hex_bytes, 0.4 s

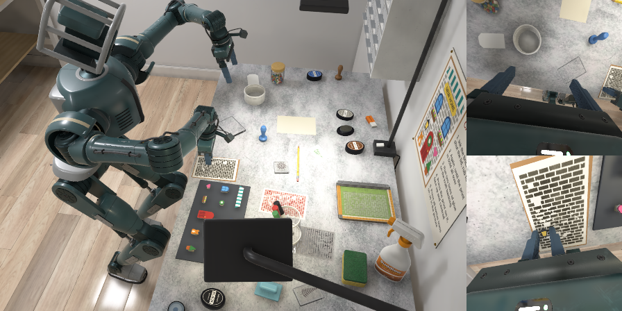R -107 1072 981, 0 100 -1, -13 -1 -99, 21. L -22 903 1284, 26 96 -5, -17 0 -98, 110. Base. Camera 1086, -1 73 68, 100 2 0

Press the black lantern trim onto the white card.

7FF80177A800800800CF5800800800800800800000800800800
